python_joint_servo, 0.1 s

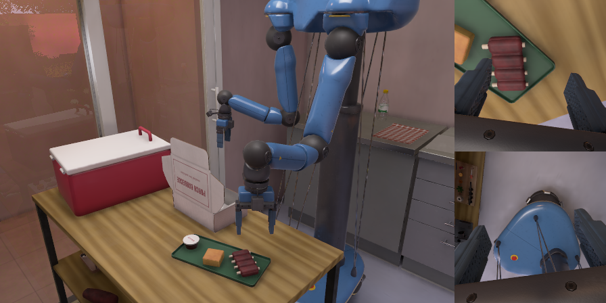R joints 29 -16 129 0 -110 -167, 306 -337 78, 5 -2 -100, -67 -74 -2, 94. L joints 26 20 91 -2 -107 44, 511 437 100, 5 6 -100, -94 33 -3, 82. Torso joints 685. Base. Camera 890 1212 674, -34 -87 -36, -93 37 -2
right.servo_j([0.501, -0.271, 2.244, 0.007, -1.924, -2.909])
right.gripper.move(0.094)
left.servo_j([0.462, 0.349, 1.591, -0.029, -1.869, 0.762])
left.gripper.move(0.082)
torso.move(0.685)
base.move(0.000, 0.000, 0.000)

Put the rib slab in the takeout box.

right.servo_j([0.503, -0.271, 2.243, 0.007, -1.924, -2.911])
left.servo_j([0.430, 0.445, 1.390, -0.100, -1.767, 0.971])
